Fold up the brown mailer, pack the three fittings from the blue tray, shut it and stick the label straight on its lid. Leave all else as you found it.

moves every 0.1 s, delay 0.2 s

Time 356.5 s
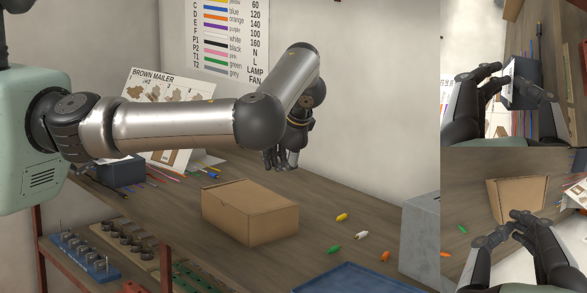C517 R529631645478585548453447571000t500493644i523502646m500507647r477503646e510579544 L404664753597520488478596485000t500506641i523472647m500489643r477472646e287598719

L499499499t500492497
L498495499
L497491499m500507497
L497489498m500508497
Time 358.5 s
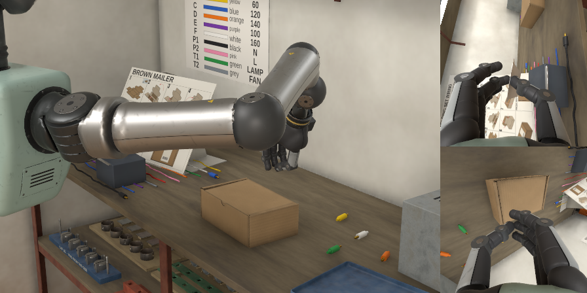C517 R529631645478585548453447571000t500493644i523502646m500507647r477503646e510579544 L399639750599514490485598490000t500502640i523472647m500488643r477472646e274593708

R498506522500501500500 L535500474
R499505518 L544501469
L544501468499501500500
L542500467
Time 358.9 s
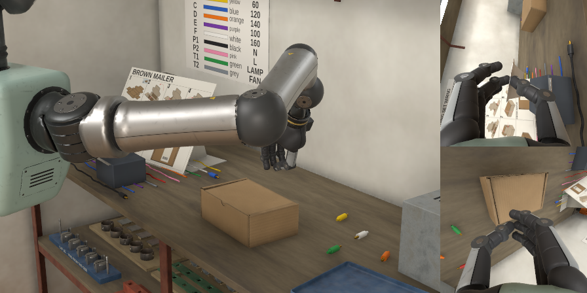C517 R528633651478585548453447571000t500493644i523502646m500507647r477503646e512578548 L409639743599513489486598490000t500502640i523472647m500488643r477472646e277593711

L541499467500501499500e529502523
L541500469e533504523
L542500470e535506522
L542502469499501500500e537507521
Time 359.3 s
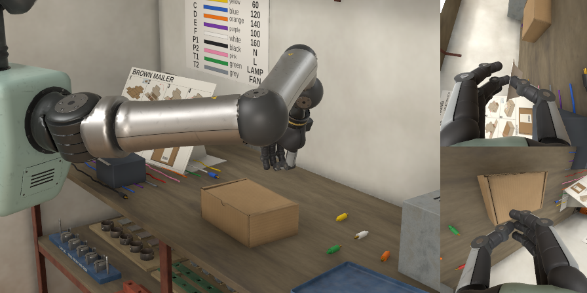C517 R528633651478585549453447571000t500493644i523502646m500507647r477503646e512578549 L428639729598512487486598489000t500502640i523472647m500488643r477472646e288595720

L542500469499501499500e542508520
L541501469
L541501469
L542500469499501500500
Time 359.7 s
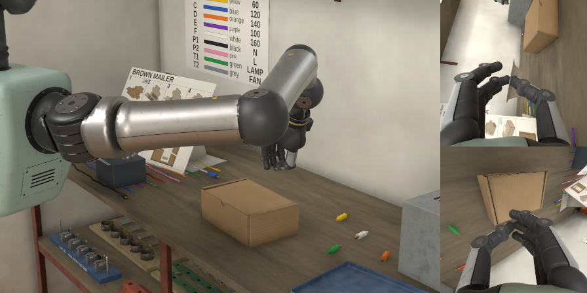C517 R528633651478585548453447571000t500493644i523502646m500507647r477503646e512578549 L449640713598511486487598488000t500502640i523472647m500488643r477472646e309599730

L542500469e550512509
L541501470e551511506
L541501469500501499500e552511503
L541500469e551513499
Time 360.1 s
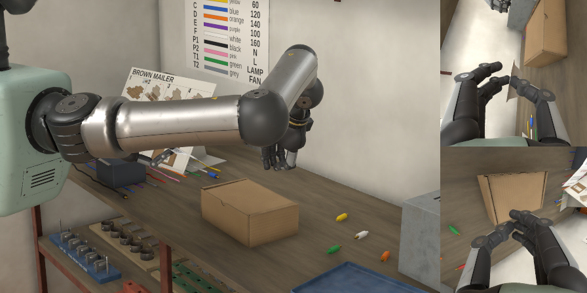C517 R528633651478585549453447571000t500493644i523502646m500507647r477503646e512578549 L468641700598511485487598487000t500502640i523472647m500488643r477472646e329604734

L542500469499501499500e551512496
L540501469e550511493
L538501470e548510490
L535500471e543510488
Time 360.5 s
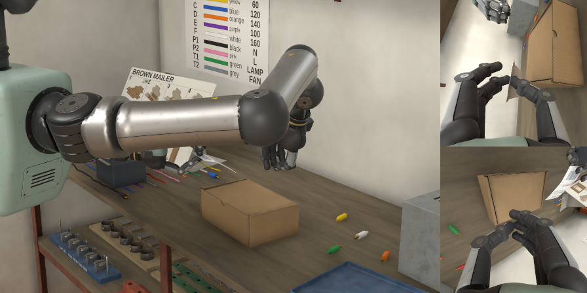C517 R528633651478585549453447571000t500493644i523502646m500507647r477503646e512578549 L486641686598509483488598486000t500502640i523472647m500488643r477472646e351609733

L531501471500500499500e538510487
L526502473e534510486
L522502474e530509486
L520502474500500500500e528508485
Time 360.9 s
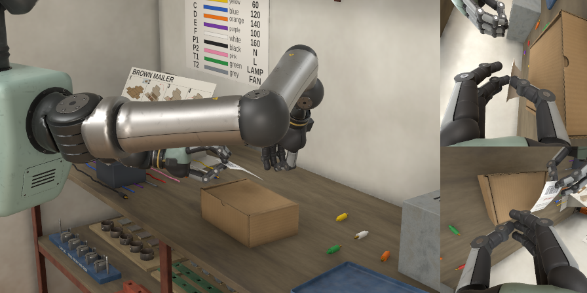C517 R528633651478585549453447571000t500493644i523502646m500507647r477503646e512578549 L501642673598509483489598485000t500502640i523472647m500488643r477472646e368613727

L517503475e525507486
L510501485
L502500495
hold
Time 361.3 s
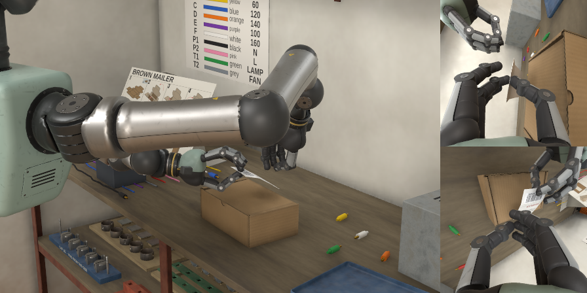C517 R529633651478585549453447571000t500493644i523502646m500507647r477503646e512579549 L508644663598509483488598485000t500502640i523472647m500488643r477472646e378616721

hold
hold
hold
R499499500
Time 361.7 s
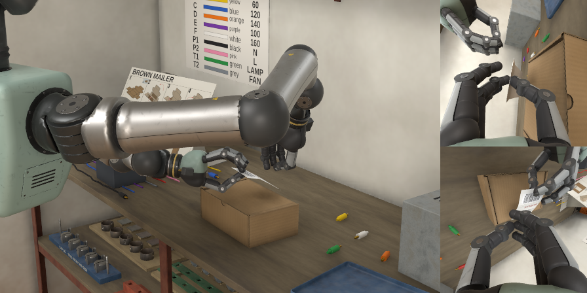C517 R528633651478585549453447571000t500493644i523502646m500507647r477503646e512578549 L508644664598509483489598485000t500502640i523472647m500488643r477472646e378616721

L498498500
R498499501
hold
hold
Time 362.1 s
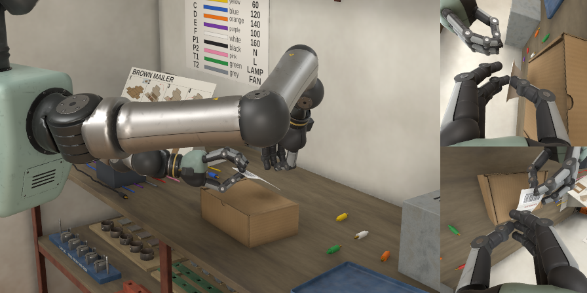C517 R528633652478585549453447571000t500493644i523502646m500507647r477503646e512578549 L508643664598509483489598485000t500502640i523472647m500488643r477472646e378616721

hold
L498504500499499500500
L498509500498499501500
L497511500497499501500
L497510500497499502500
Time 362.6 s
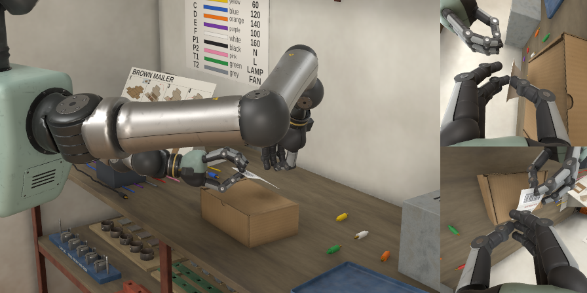C517 R528633652478585549453447571000t500493644i523502646m500507647r477503646e512578549 L508645664598509484488598484000t500502640i523472647m500488643r477472646e378618721

L497509500496498504500
L498508500494499507500
L497508499493500511500
L497508500492500513500e502486504
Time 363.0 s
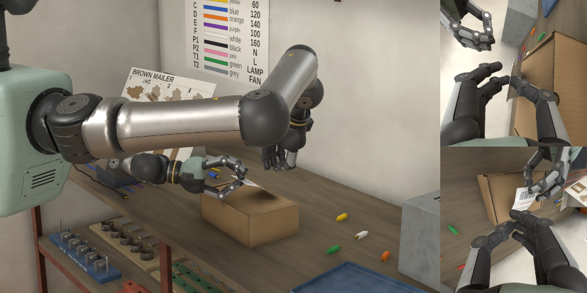C517 R528633652478585549453447571000t500493644i523502646m500507647r477503646e512578549 L507650664598513485484596478000t500502640i523472647m500488643r477472646e377620721

L498507500491500514500
L498506500492500513500
L498503500495500508500
L498500500
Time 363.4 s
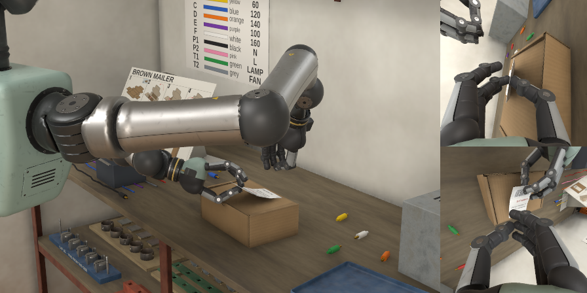C517 R528633652478585549453447571000t500493644i523502646m500507647r477503646e512578549 L507654664594530482466588467000t500502640i523472647m500488643r477472646e378615722

hold
hold
R495516520 L497498499
R491534540500499500500 L495498499
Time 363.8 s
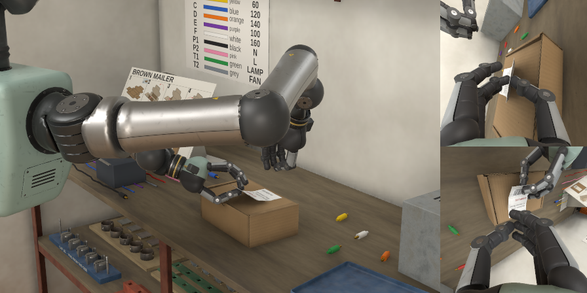C517 R528633652478585549453447571000t500493644i523502646m500507647r477503646e512578549 L507655664592534481462585465000t500502640i523472647m500488643r477472646e378614722

R488539546500498500500 L495499499
R488534539 L495499500
R488527528
R488521519
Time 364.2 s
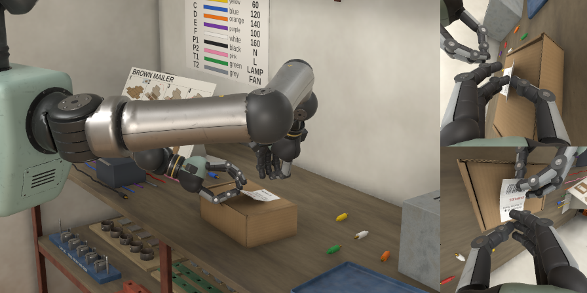C517 R525646667477585548452447570000t500493644i523502646m500507647r477503646e515581563 L506654663592534481462585465000t500502640i523472647m500488643r477472646e377614722

R492511510 L498498499500500500500
L498499499
hold
R498499499
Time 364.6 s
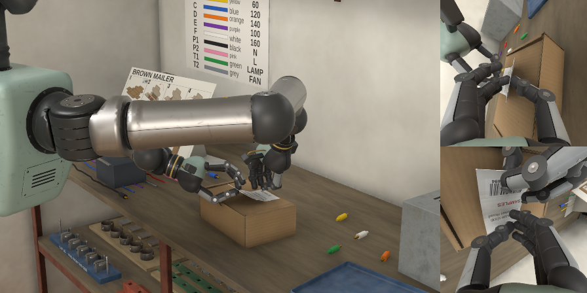C517 R522654674477585548452447570000t500493644i523502646m500507647r477503646e516583568 L505654663592534481462585465000t500502640i523472647m500488643r477472646e377614723

hold
hold
R498503500500501500500
R497506500500502500500
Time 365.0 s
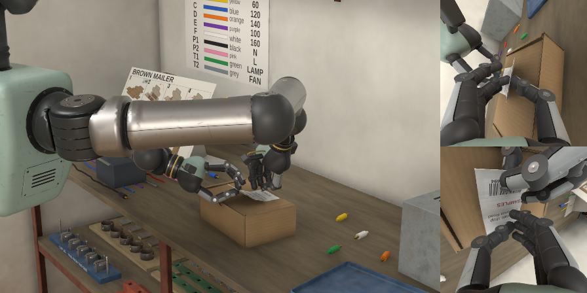C517 R522654674477584548452447570000t500493644i523502646m500507647r477503646e516583567 L505654663592534481462585465000t500502640i523472647m500488643r477472646e377614723

R497507499500502500500e500500501
R498507499
R498506499
R498507499
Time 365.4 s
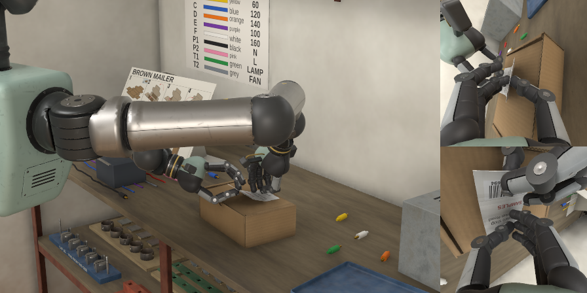C517 R522657674478584549454447571000t500493644i523502646m500507647r477503646e516584567 L505654663592534481461585465000t500502640i523472647m500488643r477472646e377614723

R498508499t500505499i500496500m500495498r500498500
R498510499t500503500
R498510500r500499500
hold
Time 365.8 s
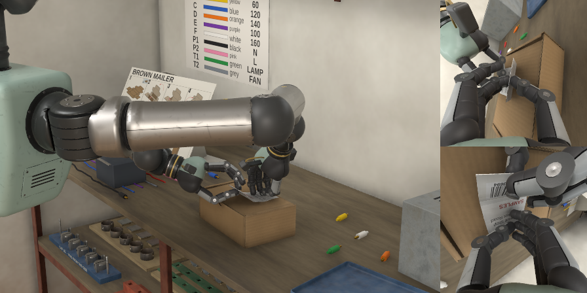C517 R522658674478584549454446571000t500495643i523503646m500508648r477502646e516584567 L505655663592534481461585465000t500502640i523472647m500488643r477472646e377614722

hold
Lt500508502m500497499
Lt500508503
Lt500509503
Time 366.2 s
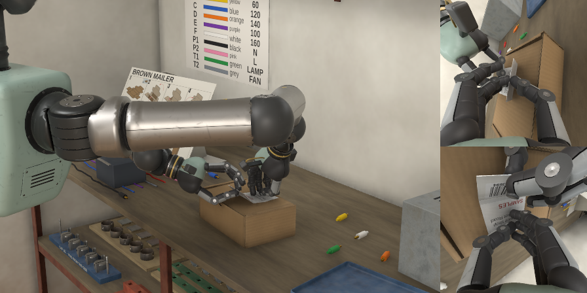C517 R522658674477584549455446571000t500496643i523503646m500509648r477501646e516584567 L505655663592534481461585465000t500502641i523472647m500488643r477472646e377615722

Lt500510503m500497499
Lt500509503m500497500
Lt500508502m500496500
Lt500506502m500496500
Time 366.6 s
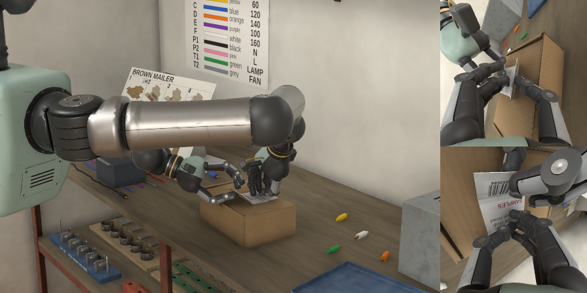C517 R521658674477584549455446571000t500496643i523502646m500509648r477501646e516584567 L505654664592534481462585465008t500510643i523472647m500485641r477472646e377614723

Lt500502501m500496500
Lt500498500m500496500
Lt500494499m500495501
Lt500494499m500495501
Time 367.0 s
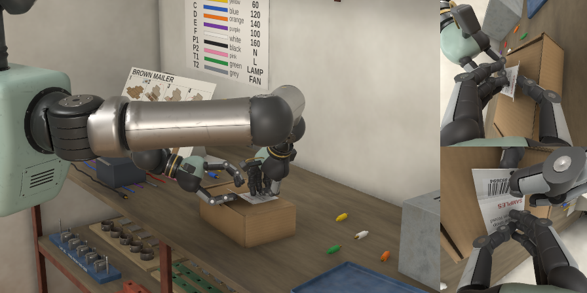C517 R522658674477584549455446571000t500496643i523502646m500509648r477501646e516584567 L505654663592534481462585465015t500513643i523472647m500481642r477472646e377614723

Lt500493499m500495501
L499499499t500494498m500497500
L495499498t500497499
L492499497t500500499
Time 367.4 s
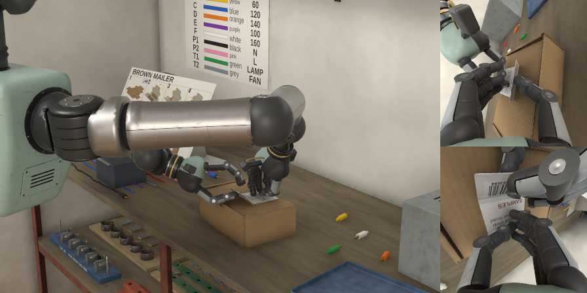C517 R522658674477584549455446571000t500496643i523502646m500509648r477501646e516584567 L505654663592534481462585465015t500507643i523472647m500475643r477472646e377614722

L490498497t500502498
R499509499 L488497496t500504499
L486497496t500503499
L483497495t500500498
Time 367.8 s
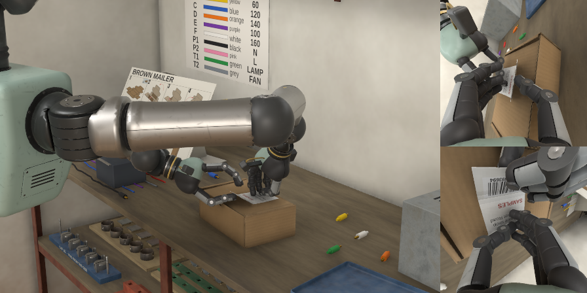C517 R521658674477584549455446571000t500497643i523502646m500509648r477501646e516584567 L503655663592534482462585465020t500512644i523472647m500474642r477472646e375615723

L481498495t500497497e491497505
L482498496t500494497
L492498500t500498501m500502501
Lt500500502m500503501
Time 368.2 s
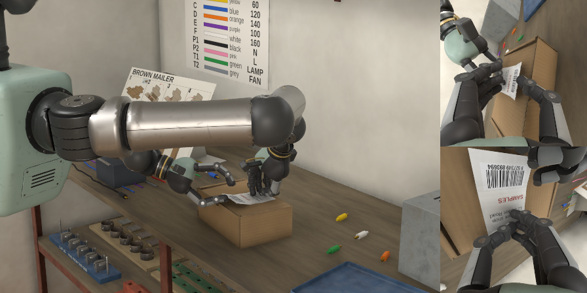C517 R521658674477584550455446571000t500497643i523503647m500510648r477501646e516585567 L497654661592534481462585465021t500513642i523472647m500474642r477472646e371614725

hold
Lt500502502m500503501
L499500501t500501501
hold
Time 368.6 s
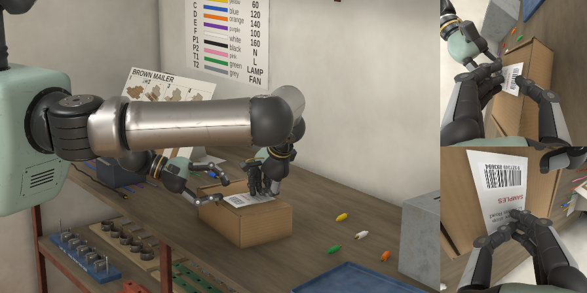C517 R521658674477584550455446571000t500497643i523503647m500510648r477501646e516585567 L496654661592534481462585465018t500512644i523472647m500477643r477472646e371614725

Lm500500501
L500501501
Lm500499501
Lm500499501
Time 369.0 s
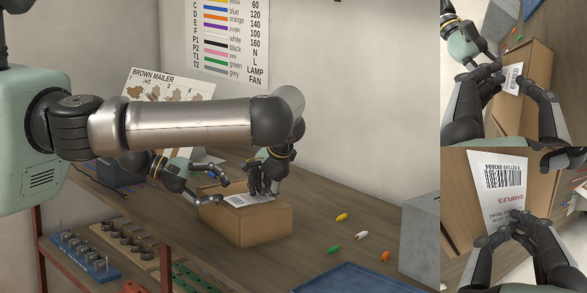C517 R521658674477584550455446571000t500497643i523503647m500510648r477501646e516585567 L496654661592534481462585465018t500513645i523472647m500478644r477472646e371615725

Lm500499501
Lm500499501
R499509499497502497500 L495498506m500499501
R498508499494503496500 L487495517
R498508500490503494500 L481492529502502501500
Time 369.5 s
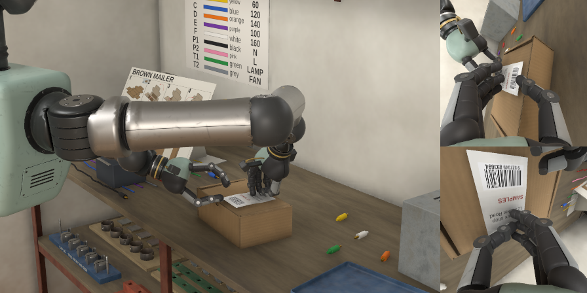C517 R521658674478584549455447572000t500497643i523503647m500510648r477501646e516584568 L495654662592534481462585465019t500513645i523472647m500476646r477472646e370614726

R498508501487503492500 L479490537505505502500e470475516
R498508501485502491500i500499499 L479487544509509504500e470464516
R498508501485501490500t500502499i500499499m500492497r500499499 L479484550513514506500e471456514
R498509500485501490500 L480481555516517507500e474454510
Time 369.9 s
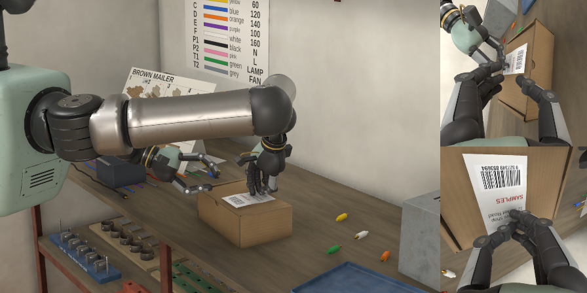C517 R521658675486592538454460580000t500497643i523502646m500510648r477501646e516581574 L488651675591537478458586472020t500513645i523472647m500476646r477472646e361609730

R499509500486501491500t500504498i500497499m500491497r500498499 L480480557518518508500e480454506
R499509499489501494500e493489529 L479479557518519508500e487456502
Rt500506497i500496499m500490496 L480480556518519509500e493458499
R501506496498500498500t500507497r500499499 L485484544514514507500e500469497
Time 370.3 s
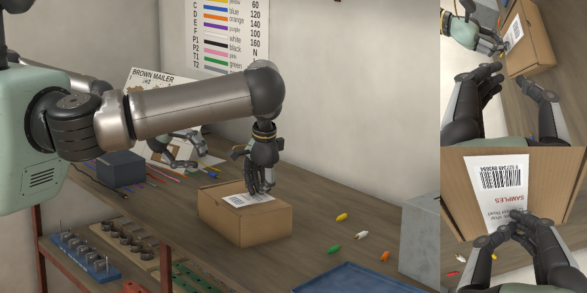C517 R521658676497598519452482586000t500497643i523502645m500509647r477500645e514576589 L479643698580551468447585505020t500513645i523472647m500476646r477472646e349590735

R501499495t500508496i500497499m500490497r500498499e498493503 L494491520507507504500
R496492493 L499498503
R487486491t500508496i500498500m500488496
R478485488t500509495i500498499m500488495r500499499e500491491
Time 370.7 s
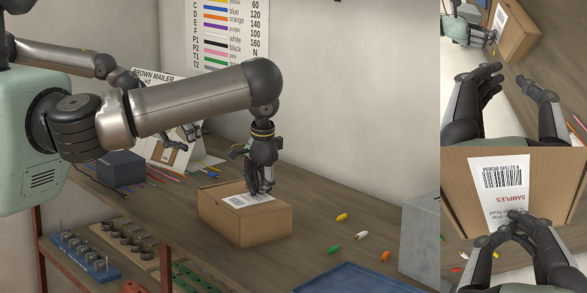C517 R520657675499599516452486586000t500497643i523499644m500510648r477498644e513571591 L474638713570563465444578528020t500513645i523472647m500476646r477472646e347577735

R471490485t500510495i500498499m500487495r500499499e499488489
R471498485e500494491
R479506488t500511494i500498499r500498500e501501495 L499500500
R488511493t500508496i500500501m500488495r500500501
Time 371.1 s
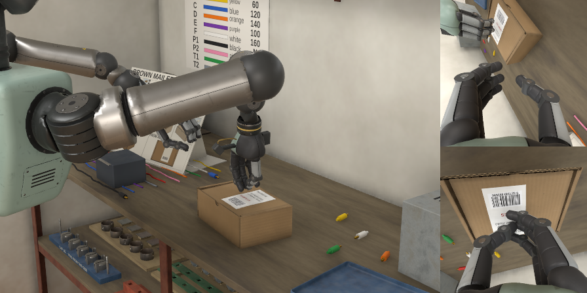C517 R510653669500599516452486586000t500498642i523497643m500510648r477497643e513567585 L474638713570563465444578528020t500513645i523472647m500476646r477472646e347577735

R495513497t500501499i500504502m500492497r500504502
R498511499t500495501i500507503m500495498r500507503
R498509499
R499508498t500498500i500503501r500503501
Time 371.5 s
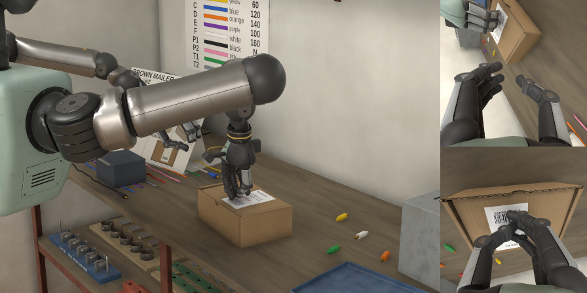C517 R507658668499599516452486586000t500496643i523499645m500509648r477499645e514569585 L474638713570563465444578528020t500513645i523472647m500476646r477472646e347577735

Rt500505498i500499500m500493498r500498500
Rt500516492i500493497m500487495r500491496
Rt500519489i500491496m500485494r500490495
R500507497t500519489i500491496m500485494
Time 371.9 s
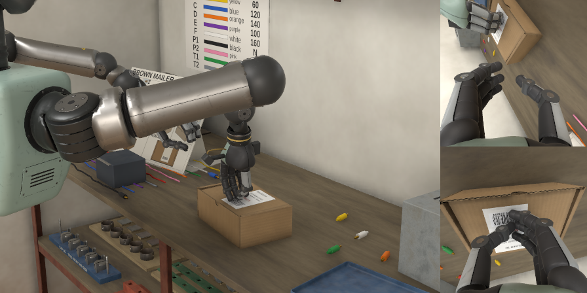C517 R506659668499599517452485586000t500496642i523500645m500508647r477500645e514570585 L474638713570563465444578528020t500513645i523472647m500476646r477472646e347577735

Rt500518489m500483493
Rm500482493r500498499
Rt500517489m500481492
Rt500518489i500499499r500498499
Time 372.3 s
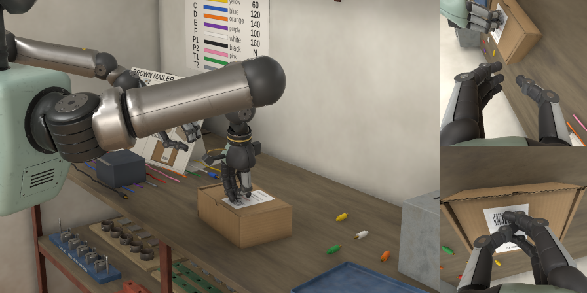C517 R507659667499599517452485586000t500500641i523492641m500510647r477492641e514570584 L474638713570563465444578528020t500513645i523472647m500476646r477472646e347577735

Rt500518488i500498499m500480492
Rt500513492i500501501m500483494r500501501
Rt500506496i500505503m500487496r500505503 L500500499
Rt500500499i500508504m500491498r500508504
Rt500494501i500510504m500495499r500510504
Rt500494501m500496500 L500499499
Rm500497500
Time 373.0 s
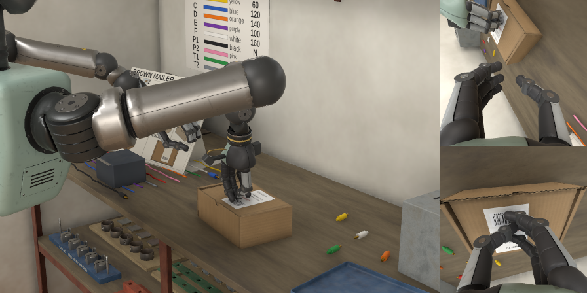C517 R506659668499599517452485586000t500498642i523496643m500509647r477496643e514570584 L474638713570563465444578528020t500513645i523472647m500476646r477472646e348577735

R499505498t500498501r500502501 Lt500510500i500507500m500503500r500507500
R500497497t500492502i500511503m500505501r500509502 Lt500514500i500503500m500499500r500504500
R501486495t500479503i500525503m500516501r500520502 Lt500516500i500499500m500496500r500499500
R503473489500500501500t500471502i500528502m500520500r500524501 Lt500514500i500493500m500491500r500493500
